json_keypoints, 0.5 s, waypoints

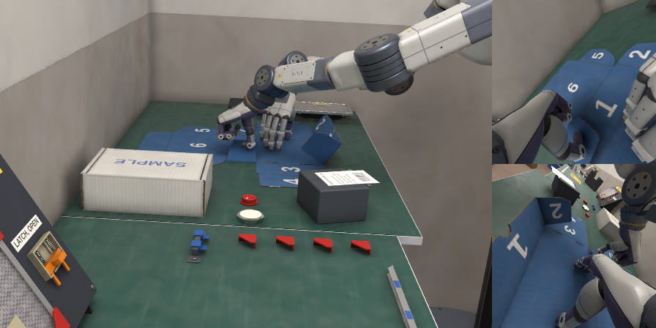R 544 -130 15, 2 1 -100, 29 96 2, 96, tips 16 -9 123, 21 105 124, 4 112 125, -12 107 121, -28 103 103. L 675 -28 23, 0 -4 -100, -92 38 -2, 9, tips 16 -19 107, 20 -42 63, 6 -44 74, -10 -40 66, -21 -39 60. Camera 615 1524 520, 2 -94 -33, -100 -3 5
{"right": {"points": [542.0, -131.3, 135.1, 527.2, -185.4, 14.2, 561.3, -74.6, 16.0], "thumb": [15.9, -8.6, 122.7], "index": [21.3, 105.4, 124.1], "middle": [4.0, 111.6, 125.0], "ring": [-12.2, 106.6, 121.3], "little": [-27.8, 103.2, 102.9]}, "left": {"points": [674.3, -23.1, 142.9, 661.1, -22.3, 22.7, 688.0, -33.5, 23.2], "thumb": [16.1, -18.7, 106.5], "index": [20.4, -41.8, 63.5], "middle": [6.3, -43.8, 74.4], "ring": [-9.8, -40.2, 66.1], "little": [-21.4, -38.8, 59.8]}}

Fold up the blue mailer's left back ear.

{"right": {"points": [541.7, -129.2, 123.3, 524.0, -184.8, 3.7, 558.4, -75.2, 2.8], "thumb": [17.0, -8.5, 122.8], "index": [21.1, 104.4, 124.3], "middle": [3.6, 109.8, 125.4], "ring": [-12.2, 106.1, 121.8], "little": [-28.1, 104.4, 101.9]}, "left": {"points": [676.6, -33.9, 123.0, 663.3, -28.3, 2.9, 690.3, -39.5, 3.0], "thumb": [15.7, -18.6, 106.3], "index": [20.4, -41.9, 63.7], "middle": [6.5, -43.4, 74.2], "ring": [-9.9, -40.2, 65.7], "little": [-21.0, -38.9, 60.2]}}
